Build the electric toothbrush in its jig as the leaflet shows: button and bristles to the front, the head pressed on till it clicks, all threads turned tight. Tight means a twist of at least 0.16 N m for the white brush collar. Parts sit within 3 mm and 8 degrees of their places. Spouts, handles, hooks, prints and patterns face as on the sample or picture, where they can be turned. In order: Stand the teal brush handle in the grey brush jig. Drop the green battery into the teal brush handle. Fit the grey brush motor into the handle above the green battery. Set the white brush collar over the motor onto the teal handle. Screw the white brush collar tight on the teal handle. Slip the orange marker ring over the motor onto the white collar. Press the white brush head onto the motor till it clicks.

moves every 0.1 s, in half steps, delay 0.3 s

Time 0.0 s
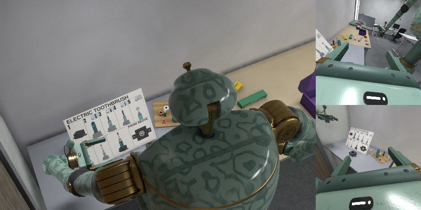C551 R587858498413508548543468584110e638787445 L444847475594507533533498406110e430799414

hold
B500498503
B498492511
B497485523
B496478534
B495471542
B494466549
B493463555
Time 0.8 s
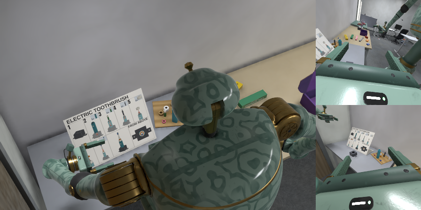C551 R586858503410508542538468587110e641787453 L445847471592507539539498408110e435799409

B493461558
B493461558
R500500500 B494462556
B494465552
B495470545
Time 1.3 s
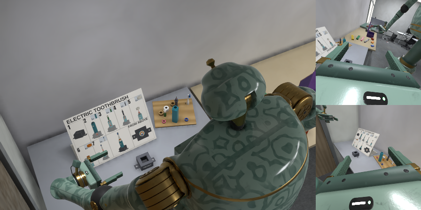C551 R584858517404508525522468592110e646787475 L451847459583507555555498417110e450799398

B495476536
B496482526
B498490515
hold
hold
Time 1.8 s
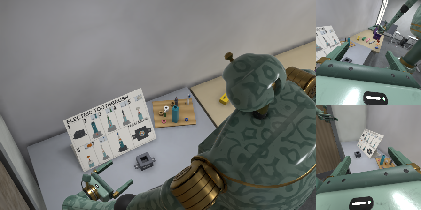C551 R579858529401508508506469595110e648787500 L458847450573507568569498427110e469799389

hold
hold
hold
hold
hold
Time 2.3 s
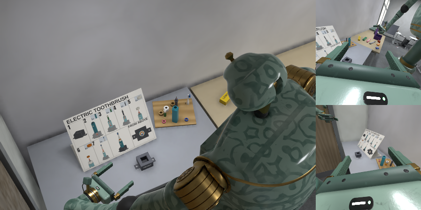C551 R578858530401508507504469595110e647787503 L458847449572507569570498428110e471799388

hold
hold
hold
R497498499504498501500
R493498498511496500500
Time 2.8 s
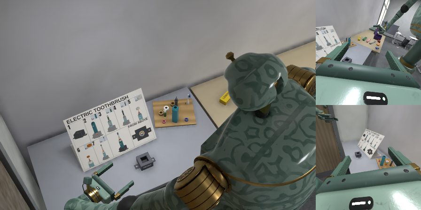C551 R578858530401508507504469595110e647787503 L458847449572507569570498428110e471799388

R487496498516494503500
R482494496522492503500
R477492495529490504500
R473492495536488504500e483506510
R468490494541486507500e478506514
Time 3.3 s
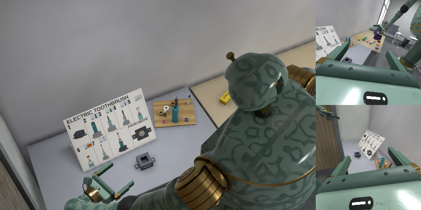C551 R576858530400506504501460592110e647788503 L458847449572507569570498428110e471799388

R464488494546484509500e475508513
R461488493550484510500e474508511
R459486491555482512500e473508514
R456484490562480514500e467508516
R452484491568480518500e464508517
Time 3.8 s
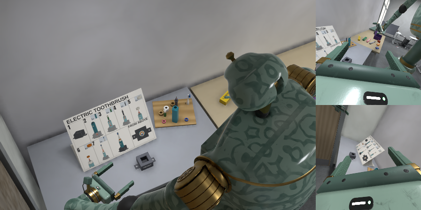C551 R568855528400501493494429570110e642790506 L458847449572507569570498428110e471799388

R450480492571480521500e461508520
R450480490575478524500e460504519
R449478488578476528500e454502521
R448478491582476532500e450500522
R449478493583474536500e449498524
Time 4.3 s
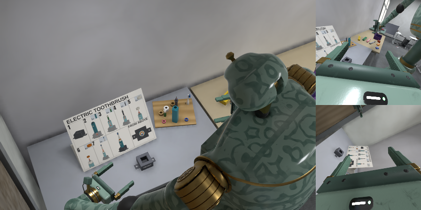C551 R554850526405496471502400507110e631792511 L458847449572507569570498428110e471798388

R449476495584474540500e449494524
R450474497586472544500e447490525
R453474498587470548500e444484526
R454474502588468551500e444480526
R455472505588466556500e443476525
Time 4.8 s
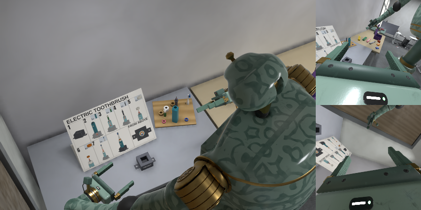C551 R540844524416498445540431440110e617791517 L458847449572507569570498428110e471799388

R457470509584464557500e443472525
R460468514583462560500e443466525
R462466518583458562500
R466464523579456561500
R468462528576452560500
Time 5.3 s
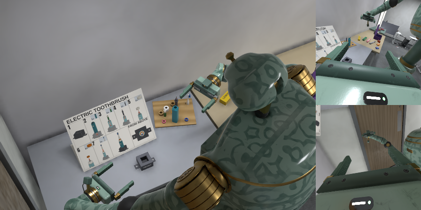C551 R528837526433512427574509434110e604786523 L458847449572507569570498428110e472799388

R472458533574450559500
R473454537570448558500
R476452540567446557500
R477448544564442554500
R481444547560442549500
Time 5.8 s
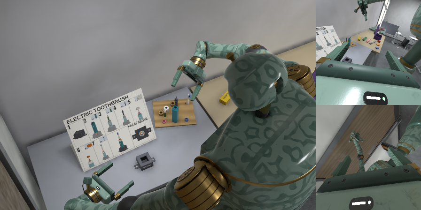C551 R520827534454539420563578502110e590775529 L458847449572507569570498428110e472799388

R483440548557440546500
R488438549553440541500
R490434550551442535500
R492432550547442532500
R495430546544444529500
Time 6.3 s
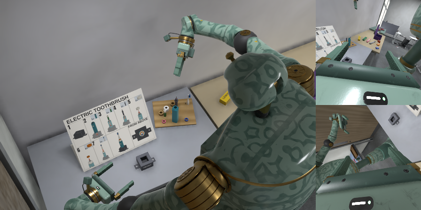C551 R514810548473569432498570572110e575756532 L458847449572507569570498428110e472799388

R496428544540446524500
R500428542536450519500
R501430540535452515500
R502432535532456512500
R505434532529460509500
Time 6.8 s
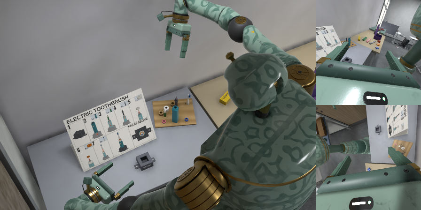C551 R513793560483586451449534579110e570743532 L458847449572507569570498428110e471799388

R506440528525464506500e488468491
R506444523521466505500
R505452521518472504500
R506456517518476502500
R507462513513480502500
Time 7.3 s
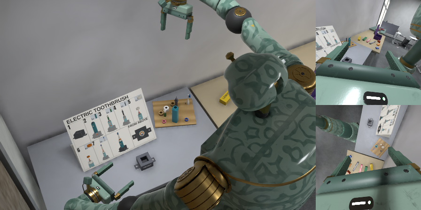C551 R514776569489595471419509559110e567730530 L458847449572507569570498428110e472799388

R506470511511484500500
R503478508506490500500
R503486503504494501500
hold
R503498501
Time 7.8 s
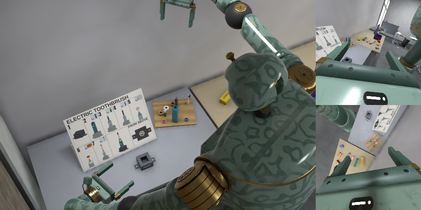C551 R515765573492598482409500542110e564723527 L458847449572507569570498428110e472799388

hold
hold
hold
hold
hold
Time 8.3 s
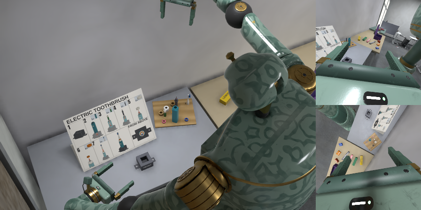C551 R515765574492598483409500541110e565723528 L458847449572507569570498428110e472799388

R502500499
R502502499
R501506497 Le507514491
R499508498 Le512522485
R500510500 Le511524483
R502510499e495514498 Le509524484
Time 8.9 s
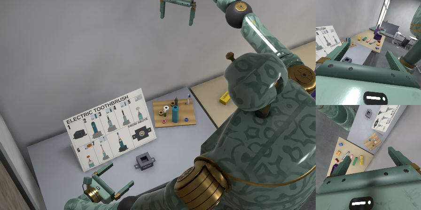C551 R515765573492598483409500541110e566723528 L458847449572507569570498428110e472799388

R501514497e500516500 L499498498e511526483
R501518497e500518500 Le511528483
R502520499e500520500 Le509528484
R502522499e500522500 Le508530482
R502524499e500524500 Le508532482
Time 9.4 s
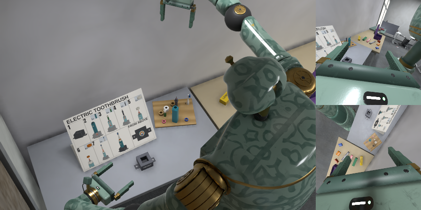C551 R515769573492598483409500541110e565727528 L458847449572507569570498428110e475807383

R502524499e500526500 L500498500e508534482
R502526499e500528500 Le507534483
R500530500e501530502 Le507534483
R499532498e501532502 Le507536483
R501532497e503532501 Le505538483
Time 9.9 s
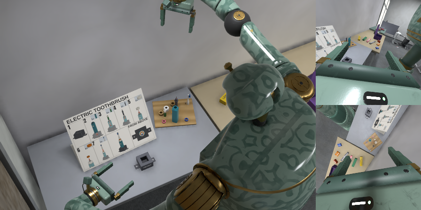C551 R515775573492598483409500541110e566733528 L458846449572507569570498428110e477814379

R502534499e503534501 Le503538484
R502536499e503536501 L499498498e500538483
R502538499e503538503 Le500540483
R500540500e503540503 Le501540485
R500542500e503542503 Le499540485
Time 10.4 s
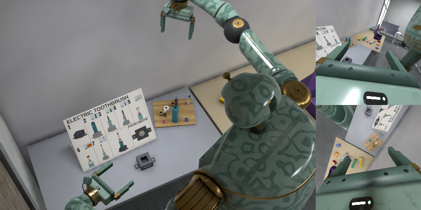C551 R515784573492598483409500541110e566741529 L458846449572507569569498428110e478824374

R501542497e503542503 Le497540486
R501542497e504542505 Le495542487
R502542499e504542505 Le496540489
R502544499e506542506 Le494538489
R500546500500500500500e506542506 L500498500e494538489
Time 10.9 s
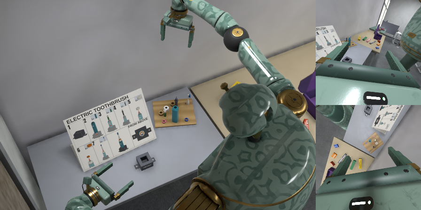C551 R515795573492598483409500541110e567752529 L458846449572507569569498428110e477835370

R500546500e506544506 Le492538490
R500546500e509544507 Le492538490
R502546499e510544509 Le490538491
R502546499e510544509 Le491538493
R502548499e507544508 Le489536493
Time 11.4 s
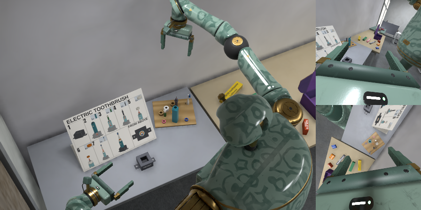C551 R515808573493598483409500541110e569764531 L458846449572507569569498428110e475846367

R500546500e507542508 Le489536493
R500542500e507542508 Le488536496
R501540497e507540508 Le488536496
R501542497e508542510 Le488536496
R502544499e508542510 Le486534496
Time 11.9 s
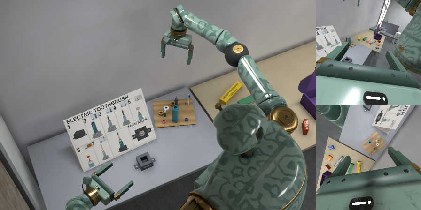C551 R515821574493598483409500541110e571776533 L458846449572507569569498428110e472856365

R500542500e507540508 Le486532496
R500540500e505540509 Le485532499
R500540500e507540508 L499500498500498500500e485532499
R502538499e508538510 Le485532499
R502538499e508538510 Le483530500
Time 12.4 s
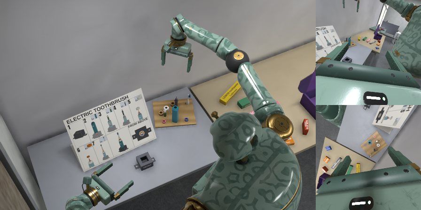C551 R515832573493598483409500541110e574787536 L458846449572507569569498428110e468865364

R501540497e508540510 L502498499e482530502
R500540500e506540511 Le482530502
R500536500e505538509 Le480530503
R501534497e505538509 Le480530503
R502534499e506538511 Le480530505
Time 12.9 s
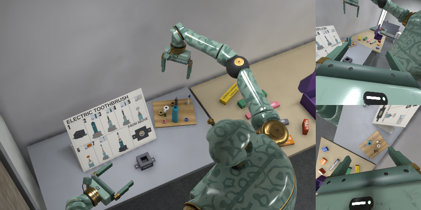C551 R515843573493598483409500541110e576798538 L458846449571507570570497429110e464874364

R502530499e505534509 Le480526505
R502530499e505532509 Le482522504
R502528499e505528507 Le484520503
R500526500e505526507 Le486518503
R499524498e503524508 L501502497e489516504
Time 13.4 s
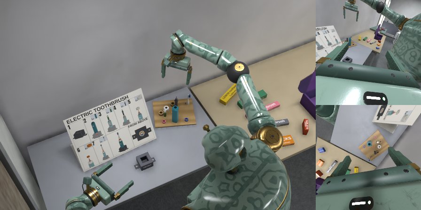C551 R515853574493598483409500541110e578808541 L458846449571507570570497429110e458881365

R499522498e504522505 Le489514504
R502520499e504520505 Le489512504
R502516499e504518505 Le491512503
R502514499e504516505 L500500500e491510503
R502512499e503514503 Le492508503
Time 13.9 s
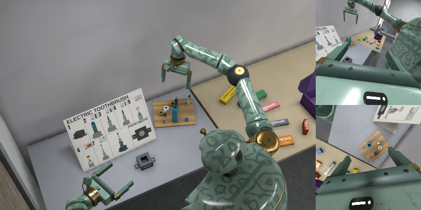C551 R515860573493598483409500541110e579815543 L458846449571507570570497429110e455886366

R502510499
R499508498e501508502 Le496506501
R501506497
hold
hold
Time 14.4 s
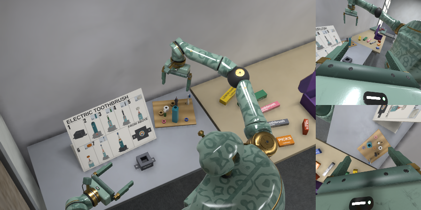C551 R515864574493598483409500541110e580818544 L458847449571507570570497429110e452888367

hold
hold
hold
R500502500
R500508500e501508502 L502498499e494504502
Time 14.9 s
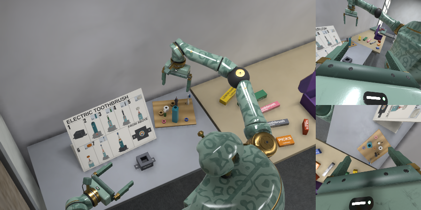C551 R515864573493598483409500541110e580819544 L458847449571507570570497429110e452889367

R500516500e501516504 Le488508502
R500524500e502524506 Le484512503
R500528500e503528508 L502498499e483514506
R500532500e503534509 L502496499503500501500e479518507
R500536500e504540511 Le477520508
R500538500e505542513 Le475518507
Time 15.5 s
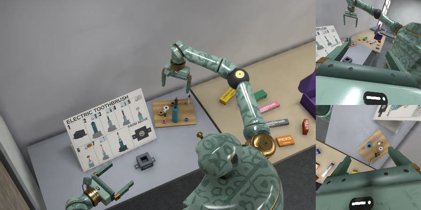C551 R515868573493598483409500541110e580822545 L458847449571507570570497428110e450891367

R502536499e507540513 L501498497e473514501
R501536497e506540511 Le473510495
R501532497e504536511 Le476506494
R502526499e503530509 L500500500e482504496
R502520499e503524508 Le484504497
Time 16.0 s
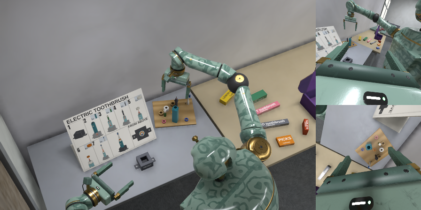C551 R515879574493598483409500541110e582835549 L458847449571507570570498428110e442896368

R502514499e504520505
R502506499
hold
hold
R501502497
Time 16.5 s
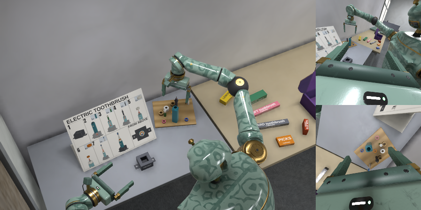C551 R515885574493598483409500541110e583841550 L458847449571507570570498428110e438897367

L500502500
R502500499500500500473
R502508499
R499522498500502500460
R499536498500502500464
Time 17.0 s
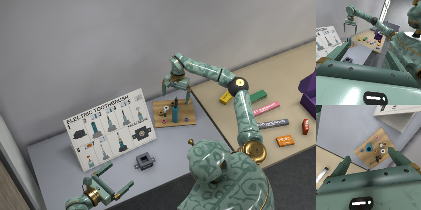C551 R515885573493598483409500541110e583841550 L458847449571507570570498428110e439897367

R501546497
R501550497501502502500
R502552499
R500552500
R500552500
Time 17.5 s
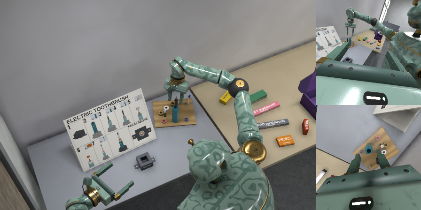C551 R515892573493598483409500541047e584845551 L458847449571507570570498428110e439897367

R502544499
R502532499
R500518500
hold
R501500497
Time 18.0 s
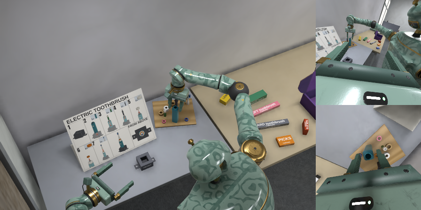C551 R515906573492598483409500542047e586852552 L458847449571507570570498428110e439897367

hold
R502498499500500500460
R500500500500500500460
R500500500500500500460
hold
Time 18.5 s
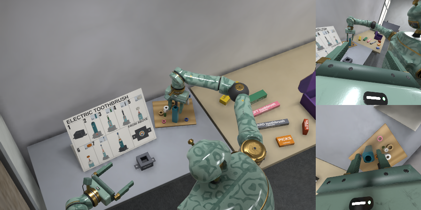C551 R515908573492598483409500542047e586853553 L458847449571507570570498428110e439897367

R502498499500500500462
hold
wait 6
R499484498
R498468494500504500500
R493462486502514499500
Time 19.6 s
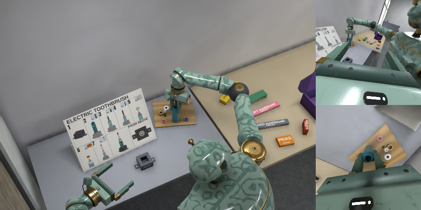C551 R515909573492598483409500542029e586853553 L458847449571507570570498428110e439897367

R485464476502522499500
R480476467500530500500
R476486464498536501500
R476492462498538501500
R476494462501536502500
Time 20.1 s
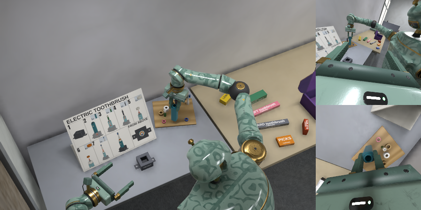C551 R513902570491598485414500551029e586850552 L458847449571507570570498428110e439897367

R476494462501536502500
R476494462498538501500
R476494462498538501500
R475494460501538502500
R478492461501538502500
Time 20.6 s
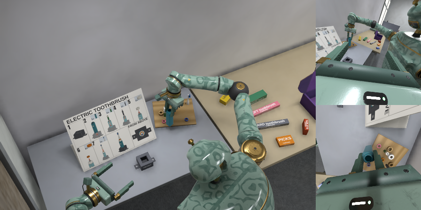C551 R507899560486598489436499577029e585851552 L458847449571507570570498428110e439897367

R478492461500538500500
R476494462500536500500
R476496462500536500500
R476494464498538501500
R478492463499538503500
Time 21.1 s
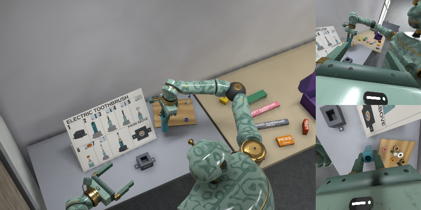C551 R499898549483598495470500595029e580851552 L458847449571507570570498428110e439897367

R478494461501538502500
R478494461500538500500
R478494461500536500500
R476494464500536500500
R476494464500538500500
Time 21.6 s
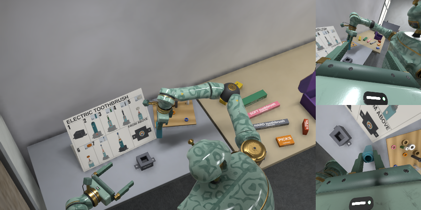C551 R492896539482598501505500600029e572851551 L458847449571507570570498428110e439897367

R478494461501538502500
R478492461501538502500
R478492463500538500500
R478494463498538501500
R478494461499536503500
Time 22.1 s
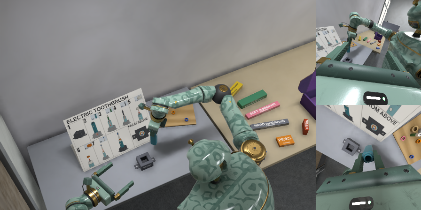C551 R487895530483598507536499593029e564850548 L458847449571507570570498428110e439897367

R480494461500536500500
R480494462500538500500
R478496463500538500500
R480500467501536502500
R485508471501536502500
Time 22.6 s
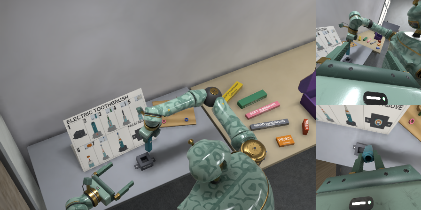C551 R480894519487598513569499572029e550848542 L458847449571507570570498428110e439897367

R489516476500534500500
R493518486500526500500
R498516494500518500500
hold
R502502499
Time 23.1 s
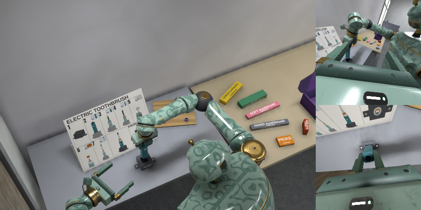C551 R475895512492598517588499548029e543849537 L458847449571507570570498428110e439897367

hold
hold
R504506499500502500500
R506514500
R504518501
R502520499
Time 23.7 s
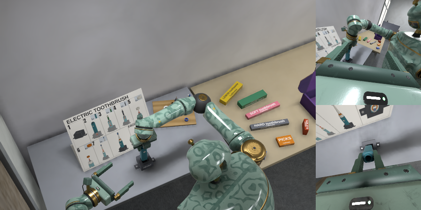C551 R475898511493598517592499540029e541850537 L458847449571507570570498428110e439897367

R502530499
R502538499
R500534500
R500522500
R501510497
